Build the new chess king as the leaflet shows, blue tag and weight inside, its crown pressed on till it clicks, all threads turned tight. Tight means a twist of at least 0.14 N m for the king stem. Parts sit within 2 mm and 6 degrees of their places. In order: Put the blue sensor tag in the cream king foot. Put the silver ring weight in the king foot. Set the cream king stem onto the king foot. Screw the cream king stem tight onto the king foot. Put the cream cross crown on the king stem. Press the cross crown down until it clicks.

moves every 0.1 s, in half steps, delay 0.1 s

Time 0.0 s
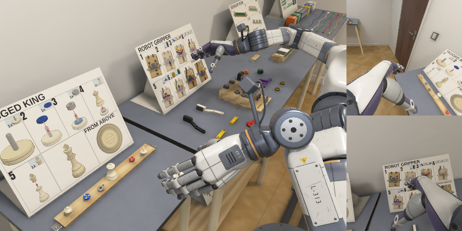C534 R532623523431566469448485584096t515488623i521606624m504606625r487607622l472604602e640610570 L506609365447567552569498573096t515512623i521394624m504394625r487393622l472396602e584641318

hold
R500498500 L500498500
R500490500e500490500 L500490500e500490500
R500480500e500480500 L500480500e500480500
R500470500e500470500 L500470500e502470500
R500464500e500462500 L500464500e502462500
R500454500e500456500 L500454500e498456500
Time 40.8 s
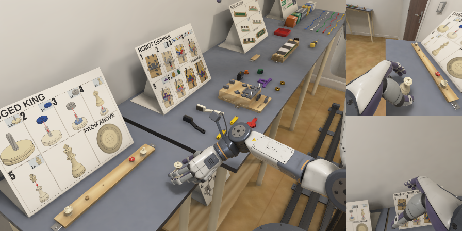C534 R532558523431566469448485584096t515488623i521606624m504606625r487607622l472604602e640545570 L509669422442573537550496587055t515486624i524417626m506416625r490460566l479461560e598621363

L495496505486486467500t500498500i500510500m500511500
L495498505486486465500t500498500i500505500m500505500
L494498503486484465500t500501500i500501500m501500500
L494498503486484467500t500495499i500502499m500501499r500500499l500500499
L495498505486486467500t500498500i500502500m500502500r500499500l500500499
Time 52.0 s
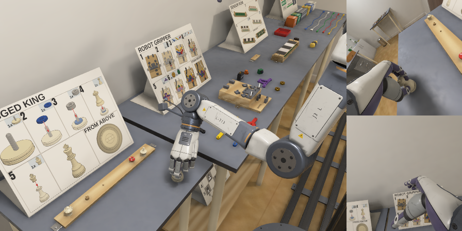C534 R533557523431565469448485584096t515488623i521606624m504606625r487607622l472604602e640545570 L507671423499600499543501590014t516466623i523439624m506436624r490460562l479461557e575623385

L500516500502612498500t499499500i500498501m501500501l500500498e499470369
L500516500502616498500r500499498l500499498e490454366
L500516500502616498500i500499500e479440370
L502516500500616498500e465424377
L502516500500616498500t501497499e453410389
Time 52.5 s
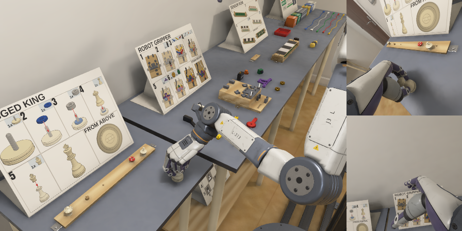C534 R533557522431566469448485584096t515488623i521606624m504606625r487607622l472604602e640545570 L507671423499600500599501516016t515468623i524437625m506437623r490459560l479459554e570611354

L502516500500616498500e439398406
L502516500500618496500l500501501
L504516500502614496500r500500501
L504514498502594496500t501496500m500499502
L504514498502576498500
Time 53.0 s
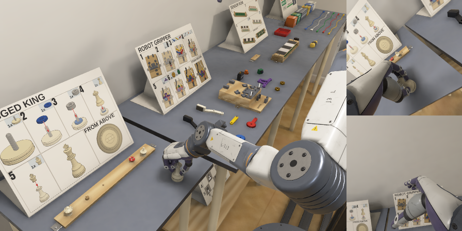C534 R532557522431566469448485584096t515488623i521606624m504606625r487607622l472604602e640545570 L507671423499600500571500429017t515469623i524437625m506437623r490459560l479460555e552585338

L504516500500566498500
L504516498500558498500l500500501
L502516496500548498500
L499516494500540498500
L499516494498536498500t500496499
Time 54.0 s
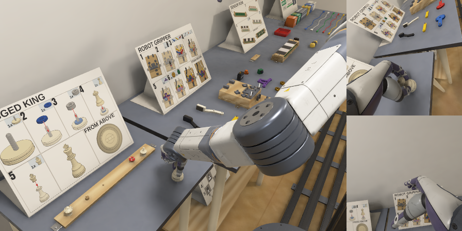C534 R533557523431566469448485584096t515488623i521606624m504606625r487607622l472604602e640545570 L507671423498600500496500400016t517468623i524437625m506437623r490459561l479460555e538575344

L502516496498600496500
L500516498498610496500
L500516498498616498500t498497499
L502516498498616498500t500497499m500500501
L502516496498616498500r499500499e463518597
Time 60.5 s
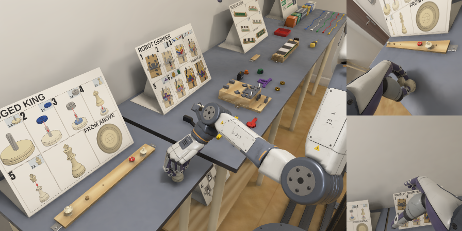C534 R533557522431565469448485584096t515488623i521606624m504606625r487607622l472604602e640545570 L507671423499600499599501516017t515468624i523436625m506436623r490459561l478460555e571611354

L502516500502616498500e438400405
L502516502502616498500e425392428
L502518502502614496500t501496499
L502516500502594496500
L504516498502574498500t500496499
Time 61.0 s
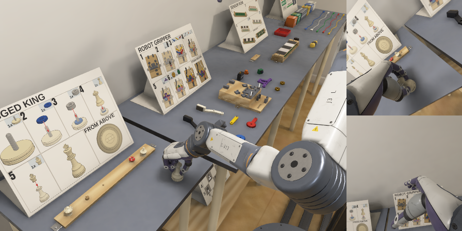C534 R532557522431566469448485584096t515488623i521606624m504606625r487607622l472604602e640545570 L507671423500600499571500429017t516468623i523436625m506436623r490459561l479460555e552586338

L504516500502564498500t500497499
L504516498500560498500
L502516496500550498500
L502516496500542498500
L501516494498538498500
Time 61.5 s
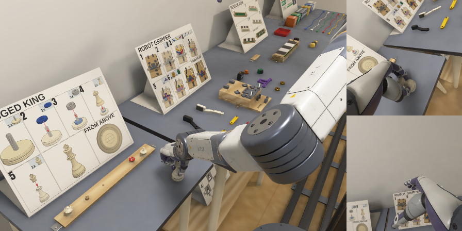C534 R532557523431566469448485584096t515488623i521606624m504606625r487607622l472604602e640545570 L507672424499600501531501405017t516468623i523436625m506436623r490459561l479460555e539572342

L502516496498538498500t499497500
L502516496498538498500i500501500e503522510
L502516498498546498500t498497500r500500501e513540509
L504516496500568498500
L504516496500590496500
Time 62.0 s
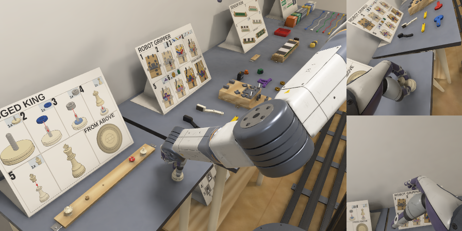C534 R533557522431566469448485584096t515488623i521606624m504606625r487607622l472604602e640545570 L507671423499600500493500400017t517468624i523435625m506436623r490459562l479460555e538576344

L502516498500604496500t498497499
L502516498498612498500
L502516498498616498500r500500499
L502516496498616498500e463524597
L502516496498616498500e463516599
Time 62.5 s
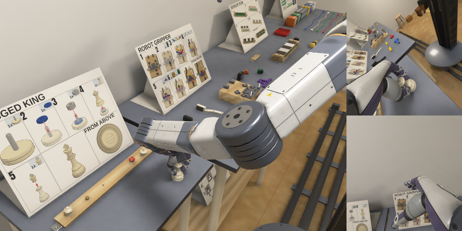C534 R532557523431566469448485584096t515488623i521606624m504606625r487607622l472604602e640545570 L507672424500600501415501447017t515468623i523436625m506436623r490459561l479460555e532584362

L502516496498616500500e469510592
L502516498496618500500e476508587
L502516496496612500500e482504573
L500514496496578500500
L500514496498536500500
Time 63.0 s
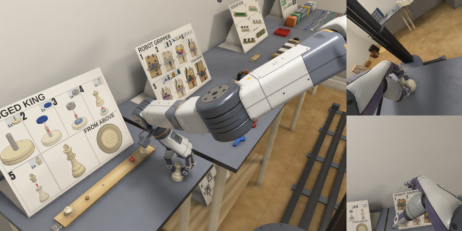C534 R533557523431566469448485584096t515488623i521606624m504606625r487607622l472604602e640545570 L507672424500600501406500533017t515469623i523436625m506436623r490459561l479460555e526584379

hold
hold
hold
L500506496t500498500m500500501
L500496496498498500500t500499500m500500501
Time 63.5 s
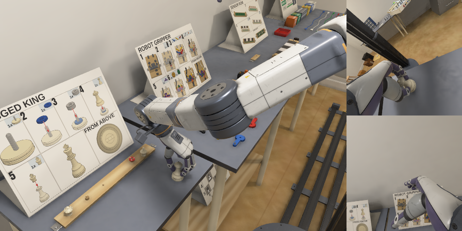C534 R532557523431566469448485584096t515488623i521606624m504606625r487607622l472604602e640545570 L508671424500600501407500536018t515469623i523436625m506436623r490459561l479460555e525584380

L500492496498484500500t500501500i500499500m500499500
L500490498500466500500
L502492500500432500500t500503500i500498500m500500499r500500501l500500501
L502496500500404500500t500503500m500499501r500500502l500500502
L500498498500388500500t500503501i500498501m500498502e523494425
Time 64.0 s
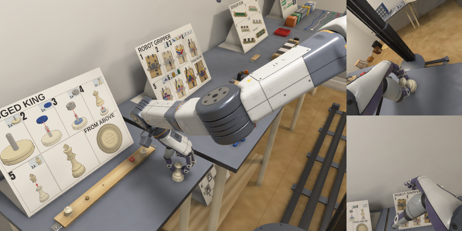C534 R532557523431566469448485584096t515488623i521606624m504606625r487607622l472604602e640545570 L508670423500600499400500495021t515471624i523434625m506436623r490459562l479460556e528584372

L498500498502384500500r500500502l500500502
L498500500502384500500t500502501i500499500m500498501r500500502
L500500500500384500500t500501500r500500502
L502498500500384500500r500500502l500501501e534466413
L502498500502388502500
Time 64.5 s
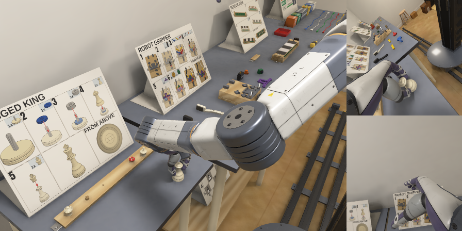C534 R532558522431566469448485584096t515488623i521606624m504606625r487607622l472604602e640545570 L507670423501600499450499413026t515474624i523433625m506433625r490460565l478460558e536580351

L502498500502408502500
L500500502502430502500l501500501e510468467
L500502502500444500500
L500502500500448500500
L502500500500450500500
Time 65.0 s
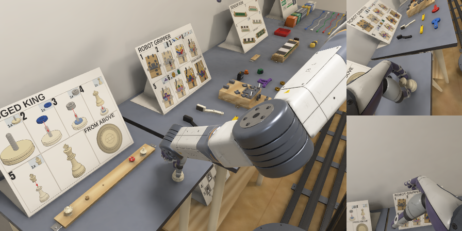C534 R532557523431566469448485584096t515488623i521606624m504606625r487607622l472604602e640545570 L507670423501600499510499401026t515474624i523433625m506433625r490459566l479461560e538572342

L502498500502454502500e511496487
L502498504502456500500
L502500502500458500500e538534481
L500500500500456500500
L500502498500450500500
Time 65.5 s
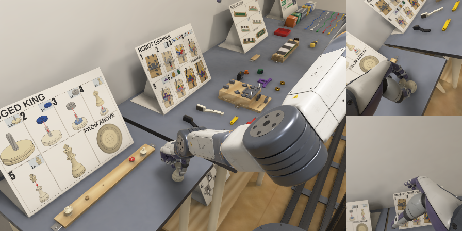C534 R532557523431566469448485584096t515488623i521606624m504606625r487607622l472604602e640545570 L508670423501600500547499412026t515474624i523433625m506433625r490459566l479461560e544576338

L498502500500434500500
L498502502498418502500
L498500500498402502500
L498498500498392502500
L500500500498384500500
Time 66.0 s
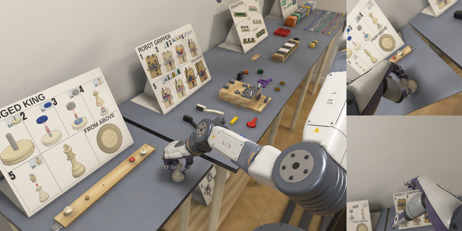C534 R532557522431566469448485584096t515488623i521606624m504606625r487607622l472604602e640545570 L508670423501600500593500464026t515474624i523433625m506433625r490459566l479461560e562596341

L500502502498382500500
L500502504498382500500
L500500504498384500500
L502500504498384500500
L503500506498384498500e508548640
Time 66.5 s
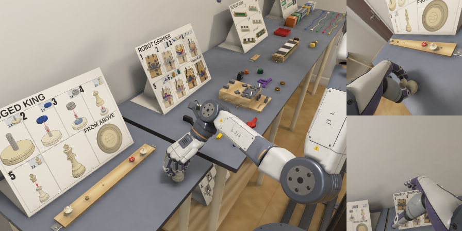C534 R532558523431566469448485584096t515488623i521606624m504606625r487607622l472604602e640545570 L507670422500600501580500560026t515474624i523433625m506433625r490459566l479461560e576619368

L501500508498384498500
L499500508498386498500e479514627
L501500508498416498500e478504591
L501500506498460498500
hold
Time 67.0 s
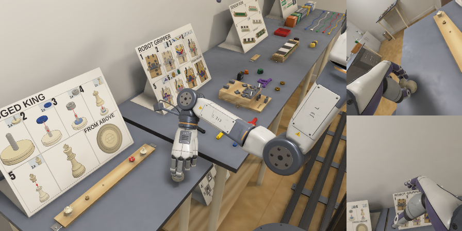C534 R532558523431566469448485584096t515488623i521606624m504606625r487607622l472604602e640545570 L508670423500600500515500599026t515474624i523433625m506433625r490459566l479461560e573623393

hold
hold
L498500504t500499500
L498504504502502500500t501492498i500503499m500503499r500500499l500500499
L500510504502508500500t500497500i500503500m500503500r500501500l500501500
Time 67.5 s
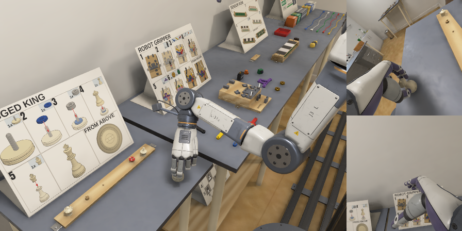C534 R532558523431566469448485584096t515488623i521606624m504606625r487607622l472604602e640545570 L508670423500600500515500599023t515472624i523433625m506433625r490459566l479461559e573623393

L502514502502516500500t501492498i500504499m500504499r500500499l500500499
L502514500500528500500t500501501i500501501m500501501r500500501l500500501
L500516500500540500500t500496499i500501500m500502500r500500499l500500499
L498516500500568500500t500489497i499504499m500504499r500500497l500500498
L498516500502596500500t501485495i499506498m500505499l501500497e505484391
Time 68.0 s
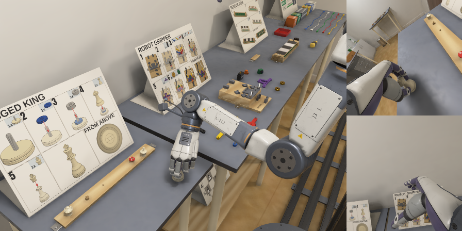C534 R533557523431566469448485584096t515488623i521606624m504606625r487607622l472604602e640545570 L508672423500600500543500590017t516469624i523437625m506437623r490460565l479461558e575623385

L500514500502612500500t501487496i499504498m500504499r500500497e497468368
L500514500502616498500t501492498i500502499m500503500r500500497l501499498e488452362
L500514500502616498500t500496499i500499500m500501501l500500498e479440372
L502514500500618498500r500499498l500499498e465424375
L502514500500618500500e453410387
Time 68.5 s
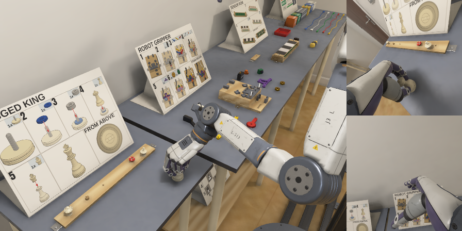C534 R533557522431566469448485584096t515488623i521606624m504606625r487607622l472604602e640545570 L507672424500600500599500515017t516469623i523436624m505437623r491460561l479460555e570611354

L502514500502616498500e439398406
L504514500502616498500i500501500m501500502r499500501l500500501e427392428
L504514500502614498500
L504514498502596498500
L504514498502574498500
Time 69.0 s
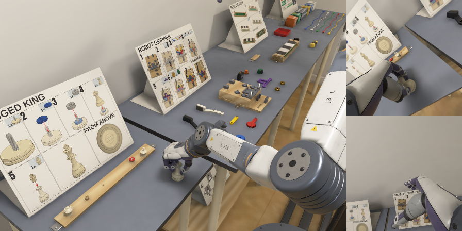C534 R532557522431566469448485584096t515488623i521606624m504606625r487607622l472604602e640545570 L507672424499600500570501429017t516469623i523437625m506437623r490459561l479460555e552586338

L504514498500562498500
L504514498500558496500
L502514496500548496500
L501514494500540498500
L501514494498536498500
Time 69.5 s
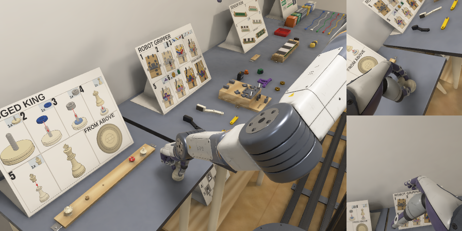C534 R532557523431566469448485584096t515488623i521606624m504606625r487607622l472604602e640545570 L508672424500600501532501405017t516469623i523437625m506438623r490459561l479460555e538572342

L501514494498536498500
L502514496498536498500t498495499e503518508
L502514496500536498500t499495499m500501501e513532505
L502516496498552498500e515546510
L502516496498578498500e505552530
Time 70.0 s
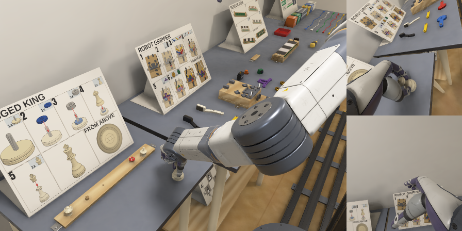C534 R533557523431566469448485584096t515488623i521606624m504606625r487607622l472604602e640545570 L507672424500600501500501400017t517468624i523436625m506438623r490459561l479460555e538575344

L502516496498600500500
L502516496500610498500
L502514496498614498500
L501514494498618498500
L501514494498618500500t498495499r500499499l500500499e463518597
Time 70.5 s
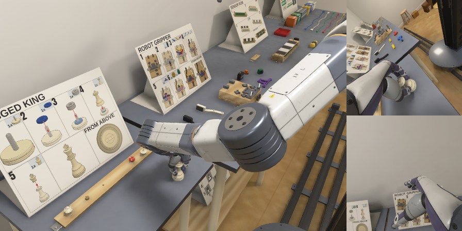C534 R532557523431566469448485584096t515488623i521606624m504606625r487607622l472604602e640545570 L507672424500600502420501439017t517468624i523436625m506438623r490459561l479460555e533584360

L501514494498616500500e465510595
L499514494496616500500e470506590
L500514496496616500500e477506581
L498514496496596500500
L497514494498556500500
